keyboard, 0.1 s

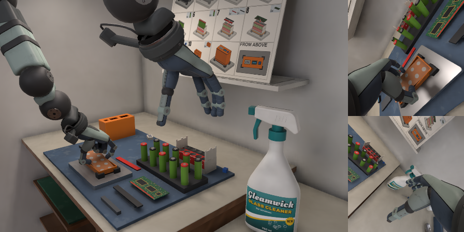R 19 132 461, 0 100 0, 81 0 58, 81, tips 13 -10 103, 18 89 104, 3 90 105, -11 90 102. L -213 341 739, -8 99 9, -78 -1 -63, 26, tips 13 -13 91, 13 -65 92, 5 -38 53, -8 -36 47. Base. Camera 378, -1 28 96, 100 2 0

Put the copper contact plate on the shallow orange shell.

-
